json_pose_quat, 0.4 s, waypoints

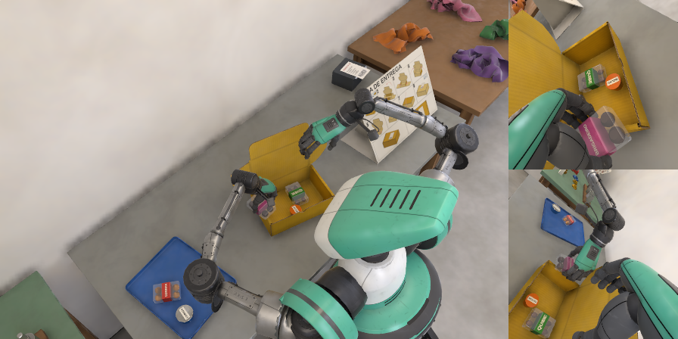R 404 -222 317, 24 4 -97, 34 93 12, 73, tips 15 2 124, 21 91 125, 4 91 126, -13 91 122, -27 93 108. L 483 -35 133, 9 20 -98, -1 98 20, 53, tips 15 -11 124, 21 -79 126, 4 -79 125, -13 -77 122, -28 -75 109. Base. Camera -154 502 1378, 48 -39 -78, -70 -71 -7
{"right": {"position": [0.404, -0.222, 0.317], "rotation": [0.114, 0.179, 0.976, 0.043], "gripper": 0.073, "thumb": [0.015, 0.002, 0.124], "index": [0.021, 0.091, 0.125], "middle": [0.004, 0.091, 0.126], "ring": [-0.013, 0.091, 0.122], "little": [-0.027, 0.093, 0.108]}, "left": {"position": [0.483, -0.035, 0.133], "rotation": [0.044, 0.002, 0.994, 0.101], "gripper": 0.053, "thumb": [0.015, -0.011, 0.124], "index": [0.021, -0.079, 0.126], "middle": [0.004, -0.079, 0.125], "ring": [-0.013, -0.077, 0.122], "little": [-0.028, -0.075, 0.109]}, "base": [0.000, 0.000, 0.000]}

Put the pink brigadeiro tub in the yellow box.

{"right": {"position": [0.404, -0.223, 0.317], "rotation": [0.113, 0.178, 0.976, 0.045], "thumb": [0.015, 0.003, 0.124], "little": [-0.027, 0.092, 0.108]}, "left": {"position": [0.501, -0.131, 0.118], "rotation": [0.061, 0.169, 0.980, 0.087], "gripper": 0.038, "thumb": [0.014, -0.023, 0.123], "index": [0.021, -0.073, 0.124], "middle": [0.004, -0.074, 0.124], "ring": [-0.013, -0.075, 0.122], "little": [-0.028, -0.074, 0.109]}}
